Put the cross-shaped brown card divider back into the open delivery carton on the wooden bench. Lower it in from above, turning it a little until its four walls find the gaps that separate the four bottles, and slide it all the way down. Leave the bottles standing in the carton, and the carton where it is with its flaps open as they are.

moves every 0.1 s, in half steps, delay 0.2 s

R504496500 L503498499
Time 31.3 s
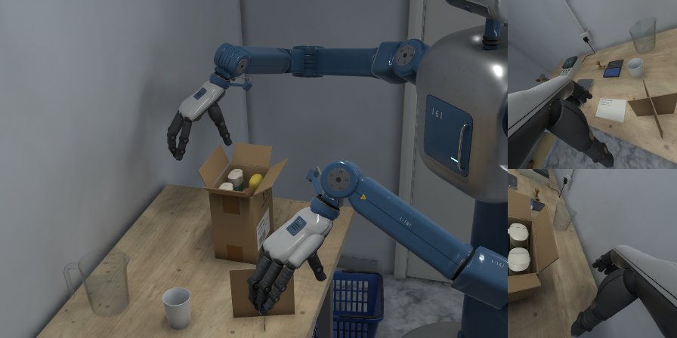C530 R448737701500600500411500455136t521485675i530648677m506649678r482650673l460647646e536710803 L504743541500600499590501544136t521515675i530352677m506351678r482350673l460353646e622725502

hold
Li501500500m501500500r500515502l500503502
R503498499 Li503500500m502500500r501559491l502531509
Li503500500m503500500r502584458l509576494
Lr503570425l510586454
Lr502530440l506554436
Lr501506471l501513452
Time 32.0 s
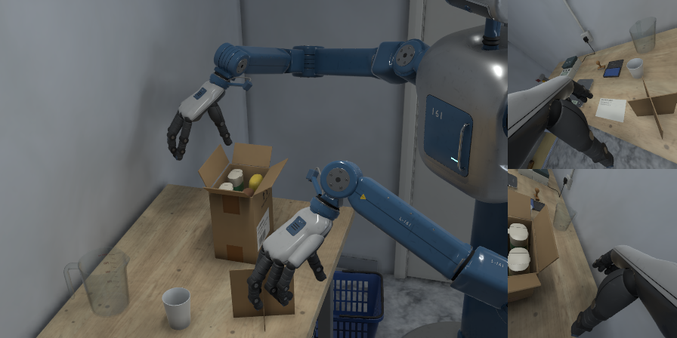C530 R448737701500600500411500455136t521485675i530648677m506649678r482650673l460647646e536710803 L504743541500600499590501544136t521516675i533352677m509351678r484438629l468431637e622725502

Li501500500r501500495l499498479
Li501502501r501500493l501498491
L498498508500506500500t500496501i500507501m500504500
L489498519500514500500t500493502i500510501m500507500l501500498
L484498526500522500500t500491501i500511500m500510500
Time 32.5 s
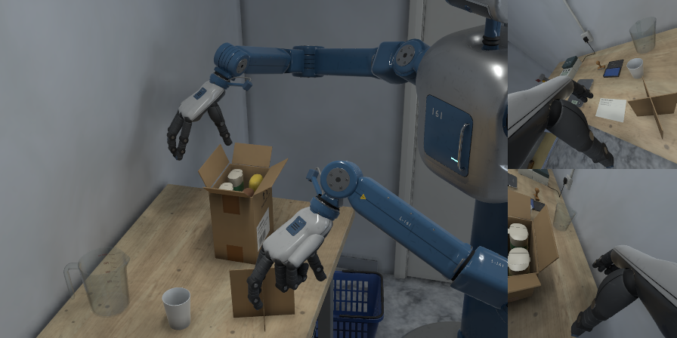C530 R448737701500600500411500455136t521485675i530648677m506649678r482650673l460647646e536710803 L503743542500600499590501543136t521515675i534355678m509352678r486443595l470444585e622725502

L485500524502530501500t500490500i500509499m500510500
L488498521501534503500t500489500i500510500m500511500
L492498518501536503500t500490500i500510500m500511500
L491498516501538503500t500490500i500510500m500511500
L491500516502538501500t500489500i500510500m500511500
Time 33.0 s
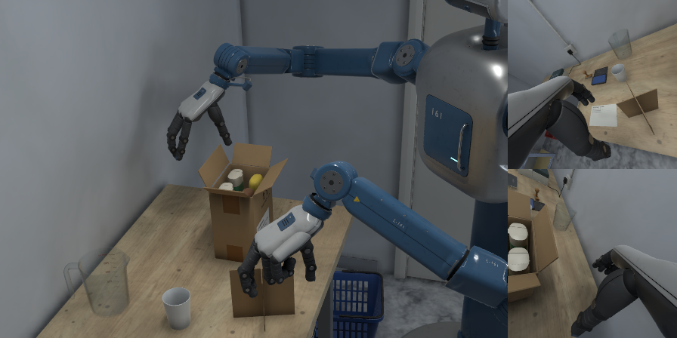C530 R448737701500600500411500455136t521485675i530648677m506649678r482650673l460647646e536710803 L499744548500600499599500517107t522499677i534373678m509369678r486443594l470445585e620725503

L490498517502538501500t500489500i500510500m500510500
L489498519504538502500t500490500i500511500m500510500
L490498517503538503500t500490500i500511500m500511500
L490500517501536503500t500490500i500511500m500511500
L490500517502536501500t500490500i500511500m500511500
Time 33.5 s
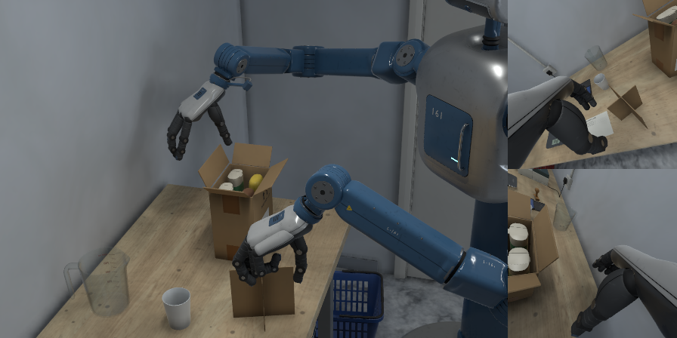C530 R448737701500600500411500455136t521485675i530648677m506649678r482650673l460647646e536710803 L495744553500600499598500482073t522482677i533390678m509386678r486443594l470445585e618725503

L492500518502538501500t500490500i500511500m500511500
L490500517502538501500t500490500i500506500m500511500e475494511
L490498517502536501500t500490500i500505500m500505500
L490498517502536501500t500491500i500504500m500505500
L492500518502538501500t500496500i500503500m500504500
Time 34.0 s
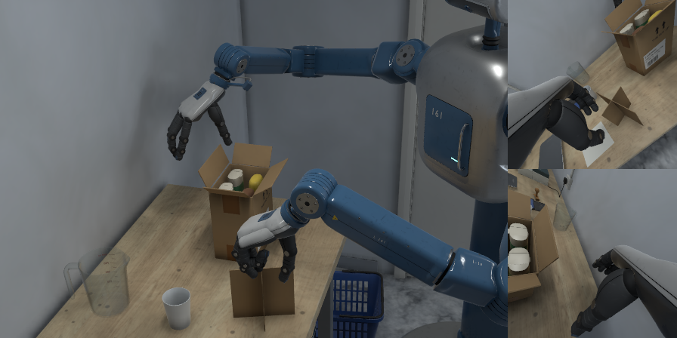C530 R448737701500600500411500455136t521485675i530648677m506649678r482650673l460647646e536710803 L492744558500600499587500450042t522467677i533403678m509403678r486443594l470445585e613723505

L490500517502538501500i500501500m500501500
L490498517502536501500t500495498i500503499m500503499r500500498l500500499
L490498517500536500500t500498500i500501500m500501500r499500500l501500500
L489498519500536500500t500497500i500501500m500502500r499500500
L489500519500536500500t500496499i500502499m500502499r500499497l500499498
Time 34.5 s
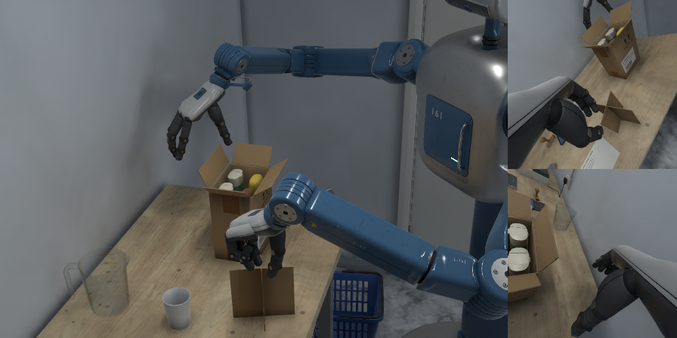C530 R448737701500600500411500455136t521485675i530648677m506649678r482650673l460647646e536710803 L489745563499600500565500424031t522459676i533408678m509407677r486443593l470445584e605723510

L490500517500536500500t500501500i500499500m500499500r500500501l500500501
L490500517500538500500m500499500r500500501l500500501
L490500517500538500500
L489500519501538498500
L490500517501536498500
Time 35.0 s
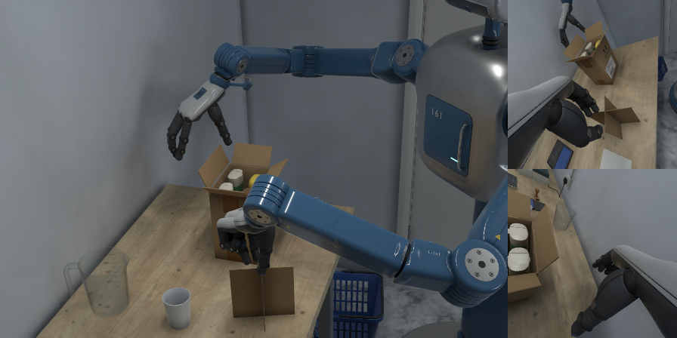C530 R448737701500600500411500455136t521485675i530648677m506649678r482650673l460647646e536710803 L485745568499600500535500406032t522460676i534407678m509406677r486443594l470444585e594720518

L489500519500534500500
L488502521500532500500
L486504525498526499500
L486508526498518499500
L490508522
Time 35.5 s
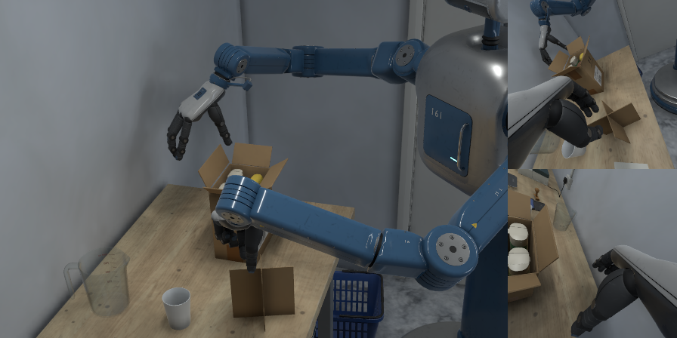C530 R448737701500600500411500455136t521485675i530648677m506649678r482650673l460647646e536710803 L481746573500600501506501400032t522460676i534407678m509406677r486443594l470444585e582717527

L496502509499504502500
hold
hold
L504498500500498500500
hold
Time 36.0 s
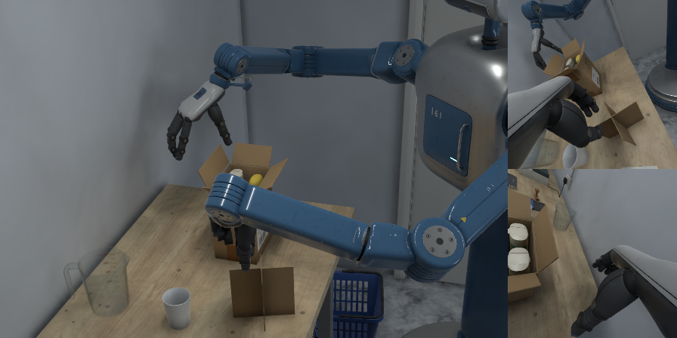C530 R448737701500600500411500455136t521485675i530648677m506649678r482650673l460647646e536710803 L479747576499600500501500400032t522460676i534407678m509406677r486443594l470444585e580716530

L504500500t500498500i500501500m500501500e494494504
L505506498t500495500i500504500m500504500e497496503
L509514495
L511522496t500496500i500504500m500504500
L508528497501498498500t500496500i500504500m500504500
